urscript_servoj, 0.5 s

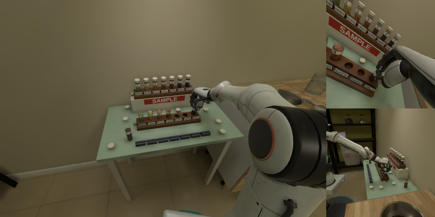R joints 5 10 106 42 28 -68, 718 43 101, 22 9 -97, 93 30 23, 23, tips 22 45 177, 34 89 178, 8 89 178, -14 61 79, -31 60 72. Torso joints 355. Base. Head 7 38. Camera 27 168 614, 78 10 -62, 13 -99 0
servoj([0.0811, 0.1723, 1.8488, 0.7398, 0.4802, -1.1888])
rq_move(212)
set_thumb([0.022, 0.045, 0.177])
set_index([0.034, 0.089, 0.178])
set_middle([0.008, 0.089, 0.178])
set_ring([-0.014, 0.061, 0.079])
set_little([-0.031, 0.060, 0.072])
set_torso([0.355])
set_base([0.000, 0.000, 0.0000])
set_head([0.1305, 0.6690])

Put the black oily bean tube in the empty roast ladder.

rq_move(182)
set_thumb([0.022, 0.036, 0.177])
set_index([0.034, 0.098, 0.178])
set_middle([0.008, 0.098, 0.178])
set_ring([-0.014, 0.058, 0.082])
set_little([-0.031, 0.059, 0.074])
